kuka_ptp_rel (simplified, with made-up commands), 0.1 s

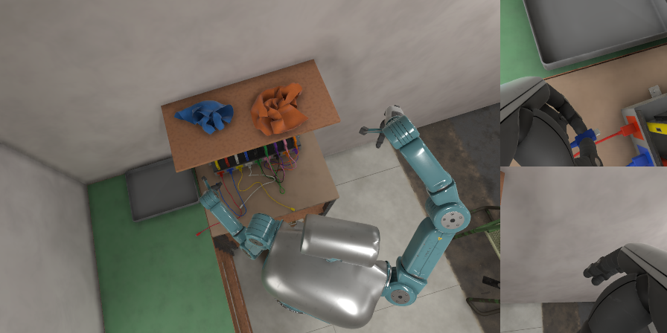R joints 136 6 -80 61 -90 102 -125, 473 -23 654, 0 0 -100, 100 0 0, 96, tips 15 -12 123, 21 106 124, 4 106 125. L joints -7 2 71 121 24 -98 90, 207 561 110, 78 -12 -62, 47 -54 70, 1, tips 19 -35 106, 18 -58 107, 7 -45 63. Torso joints 407. Base. Camera -89 114 1653, 27 21 -94, 39 -92 -9

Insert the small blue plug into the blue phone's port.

R: PTP_REL {A1 -0.04, A2 -0.04, A3 -0.03, A4 -0.15, A5 -0.03, A6 -0.04, A7 -0.11}
L: PTP_REL {A1 -0.85, A2 0.41, A3 -0.78, A4 -0.59, A5 5.32, A6 -0.40, A7 3.04}
L: GRIP(0.0)
